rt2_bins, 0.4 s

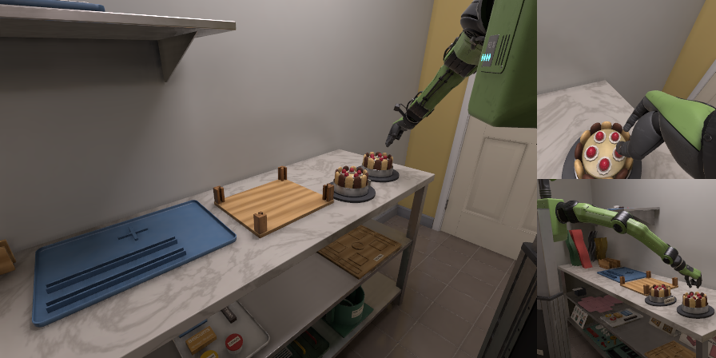R 145 -821 975, 38 1 -93, 1 -100 -1, 11, tips 15 29 125, 15 65 126, 7 43 74, -10 40 66. Base. Camera 306 479 1323, 28 -88 -39, -96 -29 -3

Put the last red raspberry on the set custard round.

0 117 133 129 140 128 135 162 128 112 128 128 144 128 128 128 128 128 128 128 128 128 128
